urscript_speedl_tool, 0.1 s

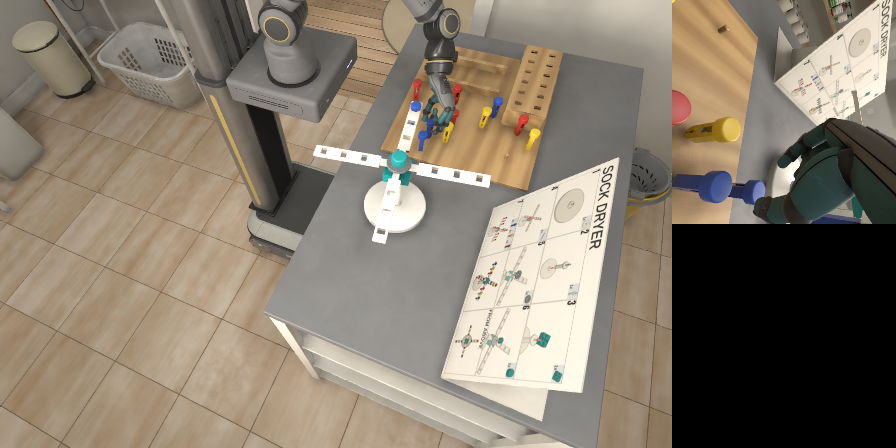R 177 768 710, -38 91 -18, 43 0 -90, 22, tips 12 15 105, 13 63 105, 5 37 62. Base. Camera 1717, -6 87 49, 100 7 0

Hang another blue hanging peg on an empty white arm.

speedl(in_tool([-0.001, -0.008, 0.047, 0.00, 0.00, 0.00]), a=5)
rq_move(186)
set_thumb([0.000, 0.000, 0.000])
set_index([0.000, 0.000, 0.000])
set_middle([0.000, 0.000, 0.000])
set_base([0.000, 0.000, 0.00])
